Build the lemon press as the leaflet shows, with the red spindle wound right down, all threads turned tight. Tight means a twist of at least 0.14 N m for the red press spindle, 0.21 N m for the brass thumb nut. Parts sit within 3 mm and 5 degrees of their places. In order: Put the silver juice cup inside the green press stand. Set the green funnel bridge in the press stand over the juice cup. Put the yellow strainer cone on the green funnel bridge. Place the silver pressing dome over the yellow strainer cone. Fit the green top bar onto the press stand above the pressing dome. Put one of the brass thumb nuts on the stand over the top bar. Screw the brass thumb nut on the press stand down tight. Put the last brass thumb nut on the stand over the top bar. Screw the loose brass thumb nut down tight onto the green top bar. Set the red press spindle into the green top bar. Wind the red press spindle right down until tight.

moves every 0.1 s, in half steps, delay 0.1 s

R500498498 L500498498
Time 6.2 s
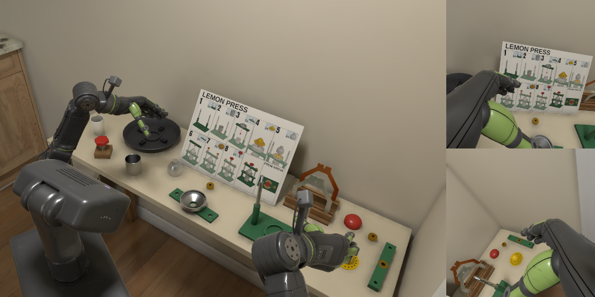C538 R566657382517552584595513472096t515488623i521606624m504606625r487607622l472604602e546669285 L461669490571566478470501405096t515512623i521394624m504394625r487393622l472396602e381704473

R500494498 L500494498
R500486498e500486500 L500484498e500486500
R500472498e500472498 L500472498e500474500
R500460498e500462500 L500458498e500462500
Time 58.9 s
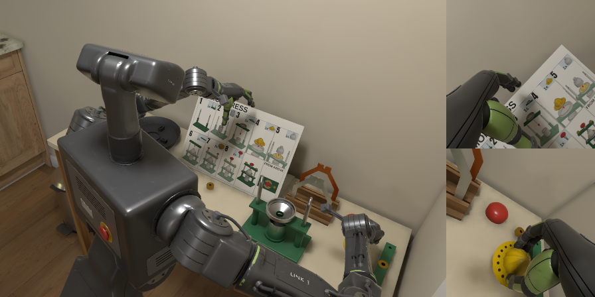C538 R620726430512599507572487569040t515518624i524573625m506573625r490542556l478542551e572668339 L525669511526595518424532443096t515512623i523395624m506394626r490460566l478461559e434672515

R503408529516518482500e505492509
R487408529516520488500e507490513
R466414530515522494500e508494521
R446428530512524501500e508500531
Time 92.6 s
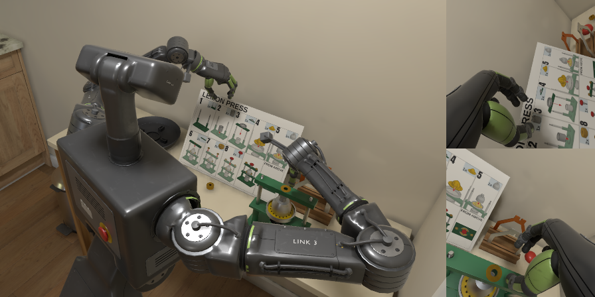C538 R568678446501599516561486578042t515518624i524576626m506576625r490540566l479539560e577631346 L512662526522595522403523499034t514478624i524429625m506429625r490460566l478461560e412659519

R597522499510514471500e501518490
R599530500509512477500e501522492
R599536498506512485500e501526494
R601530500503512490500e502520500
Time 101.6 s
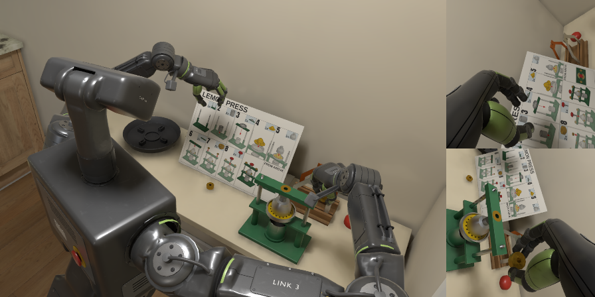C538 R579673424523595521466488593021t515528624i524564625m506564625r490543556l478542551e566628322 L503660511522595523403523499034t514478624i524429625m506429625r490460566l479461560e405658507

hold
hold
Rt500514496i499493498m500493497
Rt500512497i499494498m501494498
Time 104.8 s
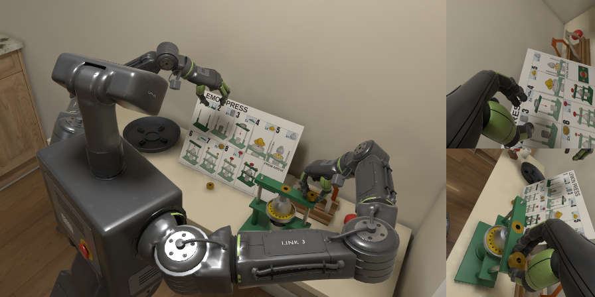C538 R576684435500600500432500574021t515528624i524564625m507564626r490543556l478542551e572631350 L505662514522595522403523499034t514478624i524429625m506429625r490460566l479461560e405658507

R500498500502592498500
R500498502502582498500t502515496i499493498m499493497
R500498502500576500500t502516495i499492497m499492496e484448486
R500498504500572500500t501515496i499493498m500493497
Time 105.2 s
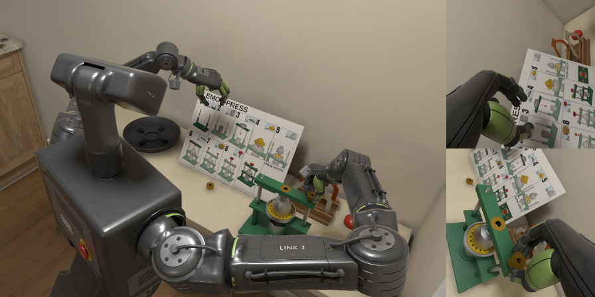C538 R576685435501600499490501600021t516527624i524564625m506563625r490543556l478542551e570624340 L505662514522595522403523499034t514478624i524429625m506429625r490460566l479461560e405658507

R500498502500566500500
R500498502502566500500e495480511
R498498502500570500500t501518495e507510513
R500498500500576500500t502519495e511524524
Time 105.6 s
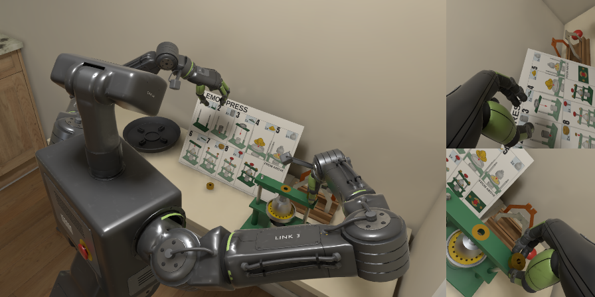C538 R576685436500600499539501592021t514526625i524563625m507563625r490543556l478542551e567614340 L505662514522595522403523499034t514478624i524429625m506429625r490460566l479461560e406658507

R500498500500584500500m499493497e509516541
R500498502500596500500t504519495
R500498502500604498500
R500498502498608498500e486478601
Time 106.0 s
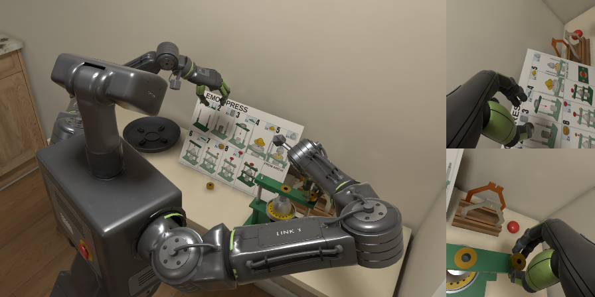C538 R576685436499600499586501551021t514527625i524563625m506563625r490543556l478542551e568616348 L505662514522595522403523499034t514478624i524429625m506429625r490460566l479461560e405658507

R500498502498608500500
R500496500498608500500e476492602
R500498500498608500500e472496597
R500498500498608500500
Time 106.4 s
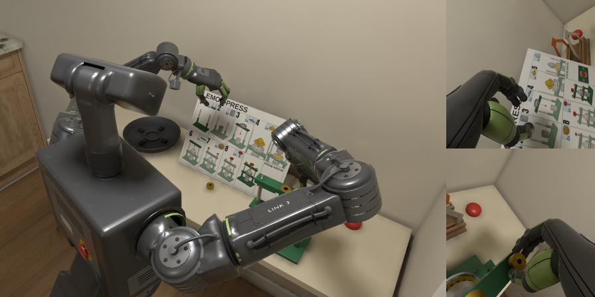C538 R576685435499600499597501475021t514527624i524563625m506563625r490543556l478542551e565613368 L505662514522595522403523499034t514478624i524429625m506429625r490460566l479461560e406658507

R500496500498594500500e477514572
R498498500500556500500
R498498500500520500500
Rt507518495i498493498m500490496
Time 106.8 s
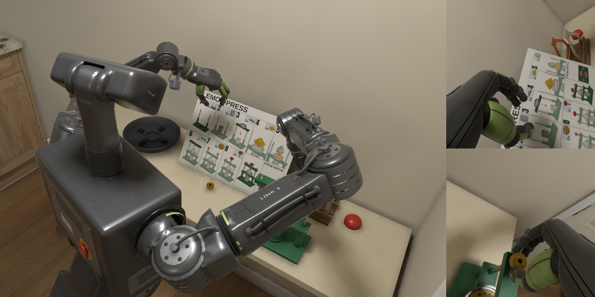C538 R576684436500600499571499429021t513528624i524563625m506565625r490543556l478542551e561614381 L505662515522595522403523499034t514478624i524429625m506429625r490460566l479461560e405658507

hold
Rt504512497i499495499m500493498
Rt500503500i500499500m500499500
R500498500500496502500t499499500i501501500m500502500
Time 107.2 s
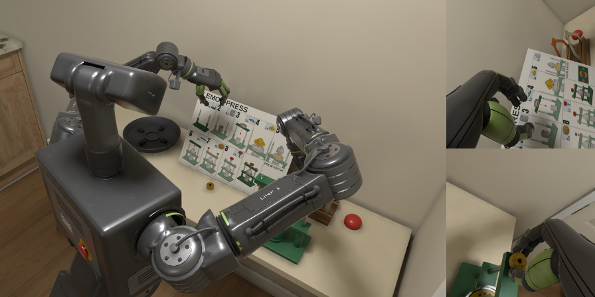C538 R576684436500600498570499429021t514528624i523564625m506565626r490543556l478542551e560615382 L505662514522595522403523499034t514478624i524429625m506429625r490460566l479461560e405658507

R500498500500492502500t499496500i501503500m500504500
R498500500500476502500t500496500i500504500m500504500
R496500498500438502500i500504500
R497498496500404502500t500498500e518484434
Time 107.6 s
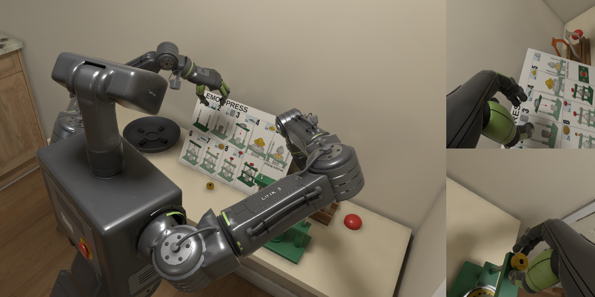C538 R577685436500600498580499440029t513524625i524567625m505569626r490543556l478542551e561614381 L505662515522595522403523499034t514478624i524429625m506429625r490460566l479461560e405658507

R497498494500392500500t501500500r500498502l500499501
R497498496502390500500i500501500m501500499r500498506l501498505e523498408
R498498498502390500500t502501500r500499505l500499503
R500498496500390500500r500499503l501498505
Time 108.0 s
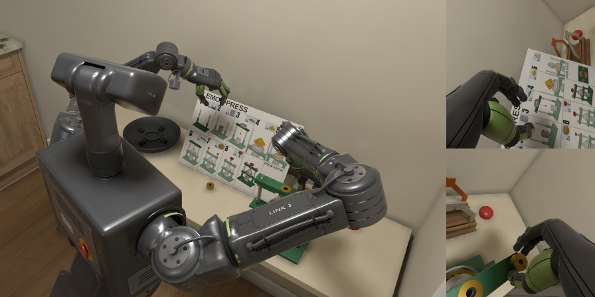C538 R576684436500600499599500515031t513523625i524569625m506570625r490541559l478540554e565612364 L505662514522595522403523499034t514478624i524429625m506429625r490460566l479461560e405658507

R500500496500394502500r500500502l500499504e513528405
R500500496500398502500r500500502
R500498496502410502500r500500502l500500502
R500498498502422502500r500500502e505524460
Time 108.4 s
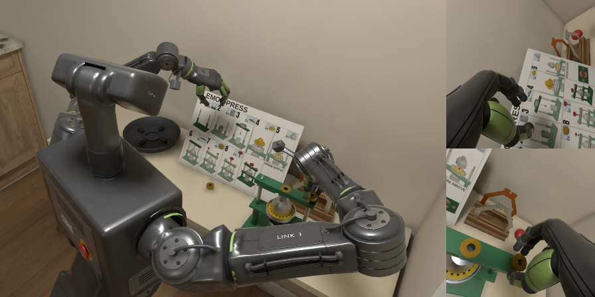C538 R576685436500600498560501580031t515524625i524569625m506570625r490541563l478539558e568617344 L505662514522595522403523499034t514478624i524429625m506429625r490460566l479461560e405658507

R502498498502426500500r500500502l501500501
R502498500502428500500r500500502
R502498500500428500500r500500502e514560500
R500498498500426500500e517576512
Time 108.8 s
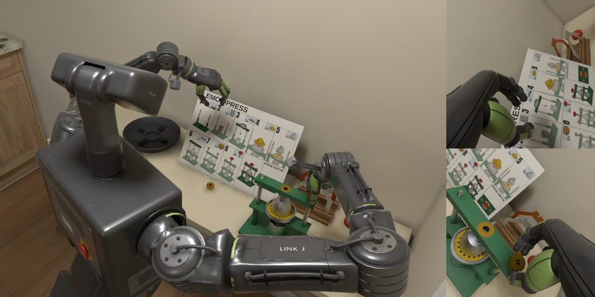C538 R576685436499600499511501599032t515523625i524569625m506570625r490540565l479539559e569623338 L505662514522595522403523499034t514478624i524429625m506429625r490460566l479461560e405658507

R500500496500418500500e515580526
R500500498500408500500t499502499
R498500500500400500500
R498498500500392500500
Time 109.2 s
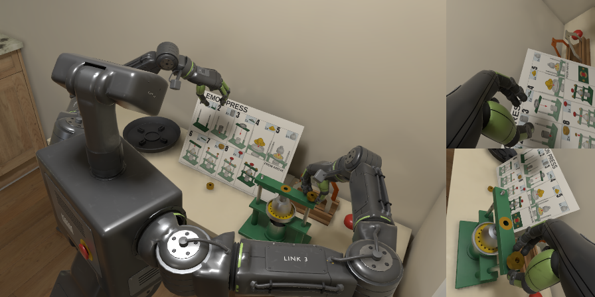C538 R577685436500600499450501587030t515524624i524569625m506570625r490540566l479539559e572637343 L505662514522595522403523499034t514478624i524429625m506429625r490460566l479461560e405658507

R496498500500416500500t500499500
R496498500500460500500
hold
hold
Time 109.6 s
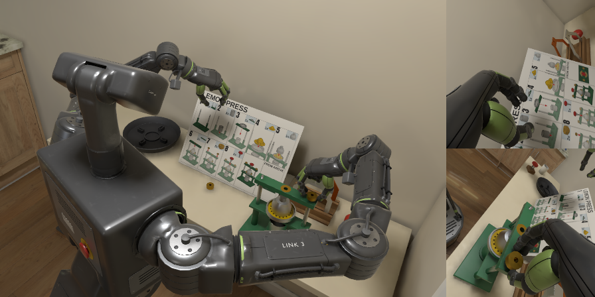C538 R576685437499600499416500554031t515524624i524569625m506570625r490540566l479539559e572641357 L505662515522595522403523499034t514478624i524429625m506429625r490460566l479461560e405658507

hold
hold
hold
R500500498
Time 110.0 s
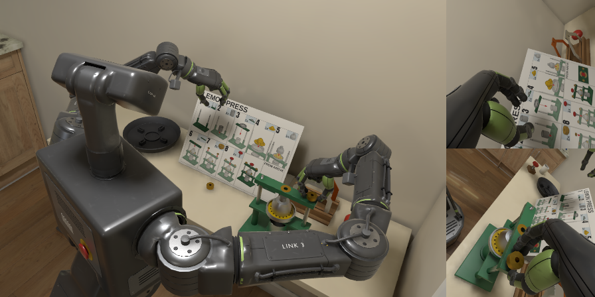C538 R576685436499600499416500555031t515524624i524569625m506570625r490540566l479539559e572641357 L505662514522595522403523499034t514478624i524429625m506429625r490460566l479461560e405658507

hold
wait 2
R498496496
R497494494
hold
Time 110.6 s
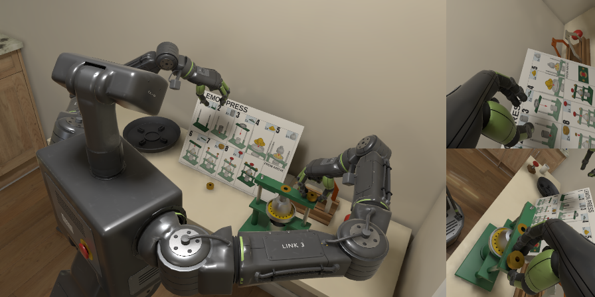C538 R576685436499600499416500555031t515524624i524569625m506570625r490540566l479539559e572641357 L505662514522595522403523499034t514478624i524429625m506429625r490460566l479461560e405658507

hold
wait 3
R496498498
hold
hold
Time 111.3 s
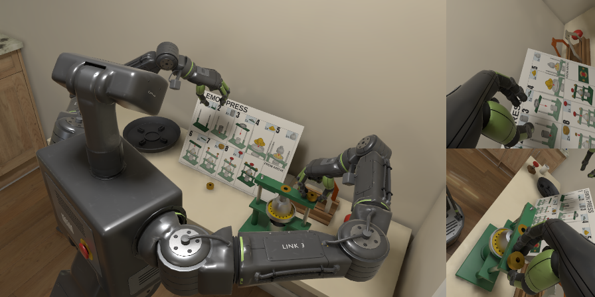C538 R576684436499600499416500555031t515524624i524569625m506570625r490540566l479539559e572640357 L505662514522595522403523499034t514478624i524429625m506429625r490460566l479461560e405658507

hold
Rt500504500i500495500m500495500
hold
Rt500504500i500495500m500495500
Rt501500500i500498500m500498500
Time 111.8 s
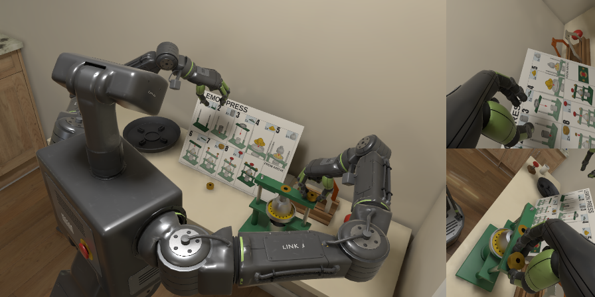C538 R576684436500600499416500555025t515526624i524566626m506566625r490540566l479539559e572640356 L505662514522595522403523499034t514478624i524429625m506429625r490460566l479461560e405658507

Rt501506499i499497499m500498499r500500499
Rt501513497i499494498m500496498r500500497l500500497
Rt501517495i499492497m499494497
Rr500500497
R498498498500524500500t501516496i499491498m500493498r500500497l501501498
R498498500500566500500l501501498e503494444
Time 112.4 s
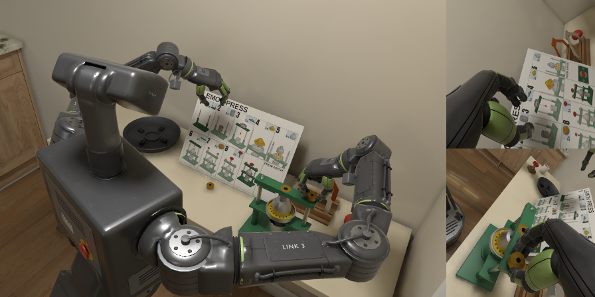C538 R576684435500600499416500555021t515528624i524564625m506564624r490540563l479539557e572640356 L505662514522595522403523499034t514478624i524429625m506429625r490460566l479461560e405658507

R500498498500592498500r500500497l501501498
R500498498502596498500t502517495r500500497l500500498e495474425
R500498500502592500500
R500500500502586502500r499501498l500500498
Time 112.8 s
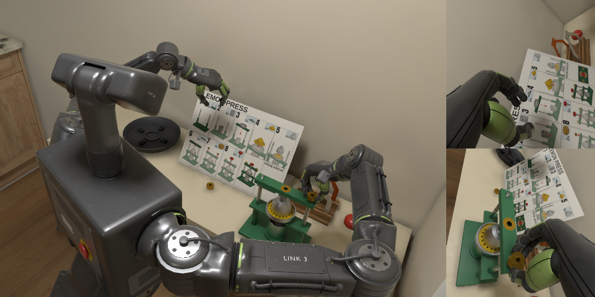C538 R576684435500600499459501591021t514528624i524564625m507564625r491540559l479540554e572637342 L505662514522595522403523499034t514478624i524429625m506429625r490460566l479461560e405658507

R500500500500582500500e493466477
R500498500500580500500
R500498500500580500500t504517496r500501499l500501499
R500500500500582500500e498468520
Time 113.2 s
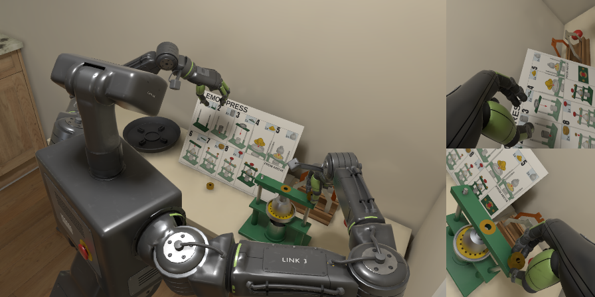C538 R576685435499600499519501598021t514528624i524563625m507563625r490541558l479540552e571631336 L505662514522595522403523499034t514478624i524429625m506429625r490460566l479461560e405658507

R500500498500588500500
R498500498500594500500t504517495r500501499
R498500500498600500500
R498500500498604500500e495476594
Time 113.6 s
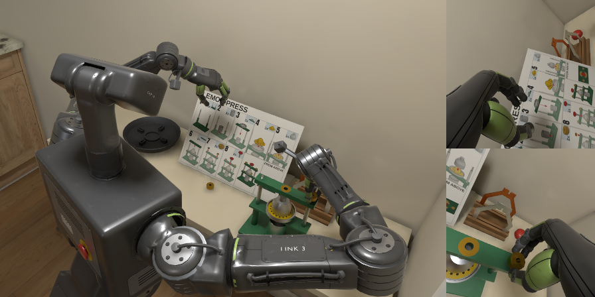C538 R576685435499600500574501568021t514528624i524563625m507563625r490542557l478541551e570625343 L505662514522595522403523499034t514478624i524429625m506429625r490460566l479461560e406658507

R498500500498608500500
R498500500498608500500e483486607
R498500500498608500500
R498500498498608500500e470484597
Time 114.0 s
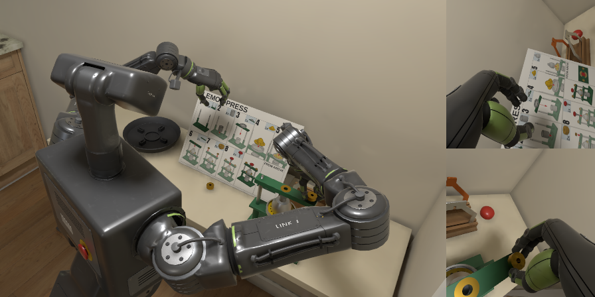C538 R576685435499600500600501497021t514527624i524563625m507563625r490542556l478541551e569621362 L505662514522595522403523499034t514478624i524429625m506429625r490460566l479461560e406658507

R498500498498608500500e459468594
R498500500498610500500e455474587
R498498500498582502500
R498498500500538502500t506517495r500501499
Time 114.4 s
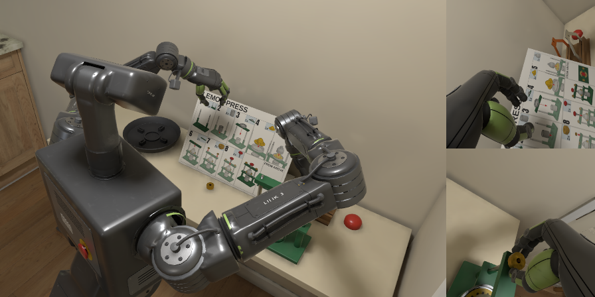C538 R576685435500600499569499427021t513528624i524563625m507564625r490542556l478541551e561616381 L505662514522595522403523499034t514478624i524429625m506429625r490460566l479461560e405658507

hold
R498500498500502502500
hold
Rt506516495i498492497
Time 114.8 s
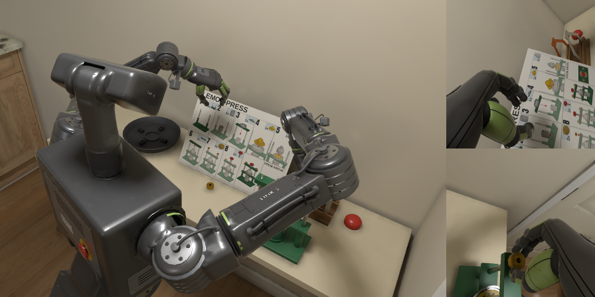C538 R576684435500600499555499417021t514528624i524563625m507564625r490543556l478541551e560617384 L505662514522595522403523499034t514478624i524429625m506429625r490460566l479461560e406658507

Rt503508498i499496499m500497499
R498498498500498502500t500499500i501500500m500501500
R498498498500494502500t500498500i500502500m500502500
R498500500502490502500t500496500i500504500m500504500
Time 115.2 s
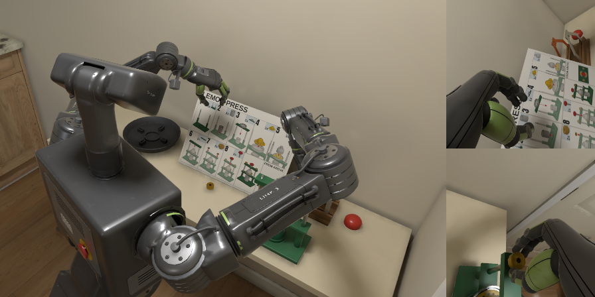C538 R576684435500600499556499417022t514527624i525564626m506565625r490543556l478541551e560617384 L505662514522595522403523499034t514478624i524429625m506429625r490460566l479461560e405658507

R498500500502460502500m500504500e504486482
R498498498500418500500t500498500
R499496494500390500500i500501500
R499498494500382500500i500502500r500499502l500499502e523486412
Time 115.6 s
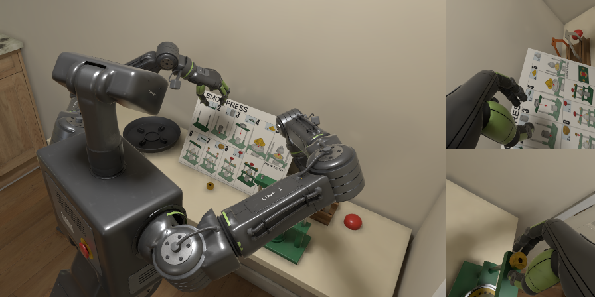C538 R576685436500600499579500438030t514524624i525568626m506569625r490543556l478541551e562614379 L505662515522595522403523499034t514478624i524429625m506429625r490460566l479461560e405658507

R500498496500382500500t501500500r500498506l500499503
R500498498500382500500i499501500r500499505e522508396
R500498498500386502500r500499503l501499505
R500498498500390502500r500498504e514526403
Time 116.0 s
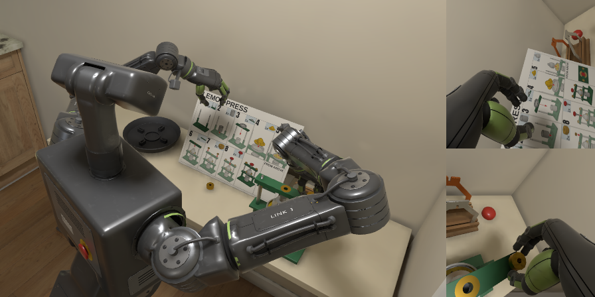C538 R576685435500600499598500521031t514523624i524570626m506569625r490541560l478540554e566613358 L505662514522595522403523499034t514478624i524429625m506429625r490460566l479461560e405658507

R500500498502398500500l500499504
R500498498502412500500r500499503l500500502
R502498498502422500500r500500502
R502498498500426502500
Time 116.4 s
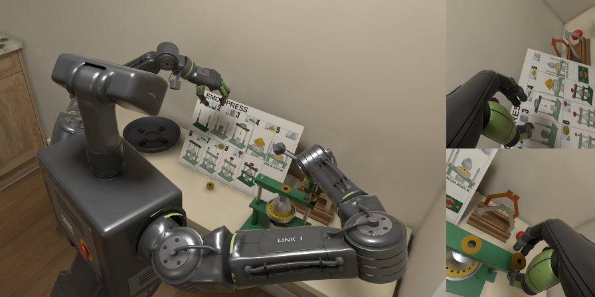C538 R576685435500600499557501582031t515523624i524570626m506569625r490539564l478539559e568619341 L505662514522595522403523499034t514478624i524429625m506429625r490460566l479461560e405658507

R500498500500428500500r500501501l500500501
R500498500500428500500e512550499
R500498498500428500500e515570508
R500500498500420500500e515580524
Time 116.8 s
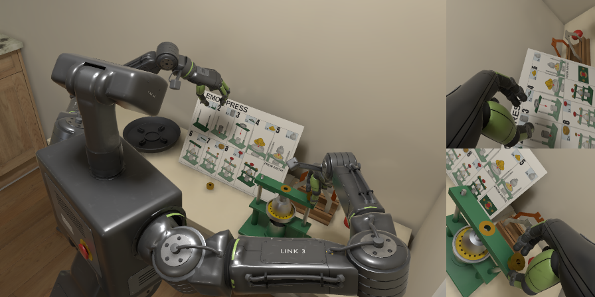C538 R576685436499600499507501600031t515523624i524570626m506569625r490540566l478539560e570626337 L505662514522595522403523499034t514478624i524429625m506429625r490460566l479461560e405658507

R498500498500410500500e513576546
R498498498502400500500
R496498500502390500500
R496496502502406500500
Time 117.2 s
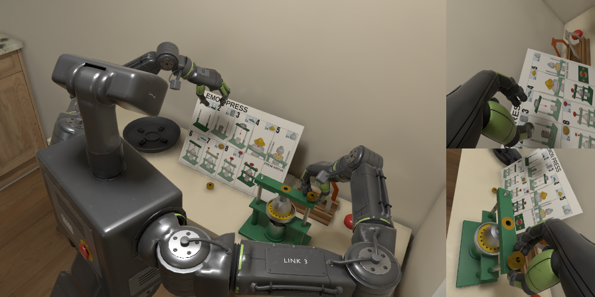C538 R576685435499600499446501584031t515523624i524570626m506569625r490540566l478539560e573641346 L505662514522595522403523499034t514478624i524429625m506429625r490460566l479461560e406658507

R496496502500448500500
hold
R498498496500498498500
hold
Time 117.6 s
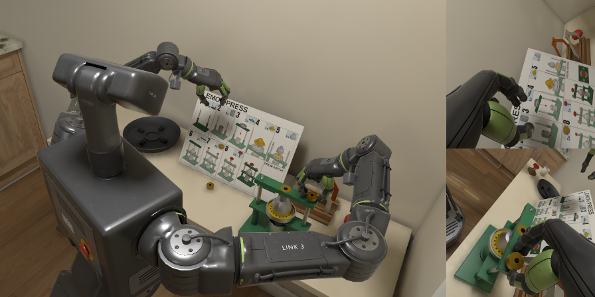C538 R576684436499600499415499553031t515523624i524570626m506569625r490540566l478539560e572643357 L505662515522595522403523499034t514478624i524429625m506429625r490460566l479461560e405658507

hold
hold
hold
hold
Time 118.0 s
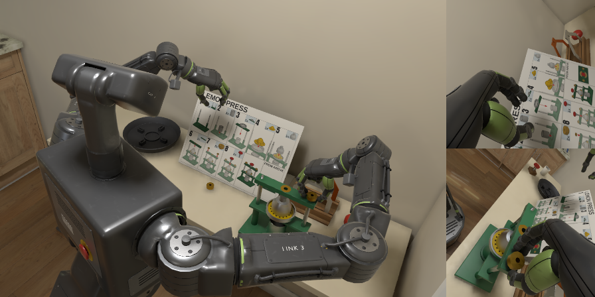C538 R576685436499600500415500553031t515523624i524570626m506569625r490540566l478539560e572643357 L505662514522595522403523499034t514478624i524429625m506429625r490460566l479461560e405658507

hold
Rt500504500i500495500m500496500
Ri500494500m500495500
R500498498t500504500i500494500m500495500
